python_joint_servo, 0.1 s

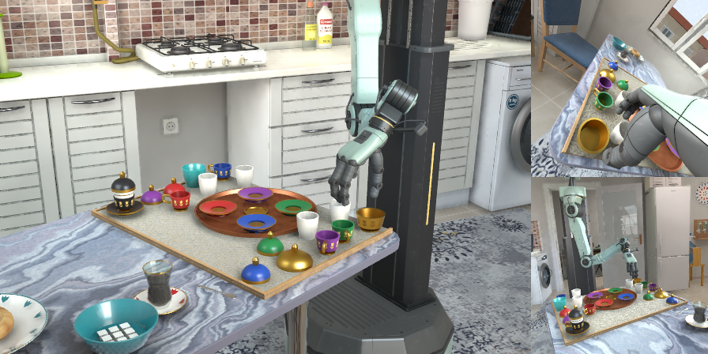R joints -64 4 116 -36 -101 54, 374 356 93, 2 -1 -100, 100 -5 2, 76, tips 20 9 149, 31 104 150, 8 104 150, -13 48 80. Torso joints 616. Base. Camera 1379 1518 671, -50 -80 -33, -85 53 0
arm.servo_j([-1.121, 0.075, 2.020, -0.620, -1.762, 0.939])
arm.gripper.move(0.076)
arm.move_thumb(0.020, 0.009, 0.149)
arm.move_index(0.031, 0.104, 0.150)
arm.move_middle(0.008, 0.104, 0.150)
arm.move_ring(-0.013, 0.048, 0.080)
torso.move(0.616)
base.move(0.000, 0.000, 0.000)

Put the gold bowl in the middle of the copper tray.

arm.servo_j([-1.164, 0.110, 1.973, -0.616, -1.763, 0.963])
arm.move_middle(0.008, 0.104, 0.149)
